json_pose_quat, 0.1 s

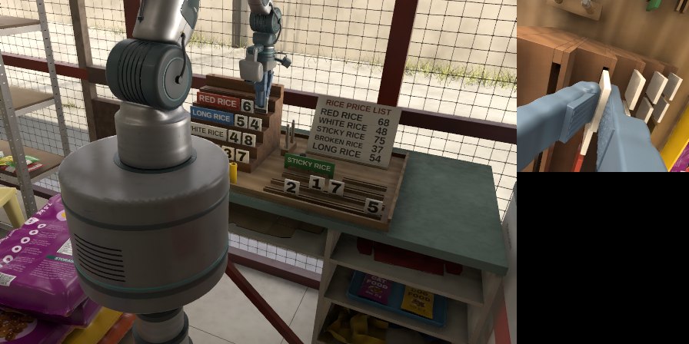R 560 -14 194, -1 0 -100, -100 -1 1, 5. Base. Camera -620 -513 594, 82 34 -45, 41 -91 5
{"arm": {"position": [0.560, -0.014, 0.194], "rotation": [0.000, 0.712, -0.702, -0.003], "gripper": 0.005}, "base": [0.000, 0.000, 0.000]}

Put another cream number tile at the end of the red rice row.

{"arm": {"position": [0.559, -0.015, 0.191], "gripper": 0.000}}
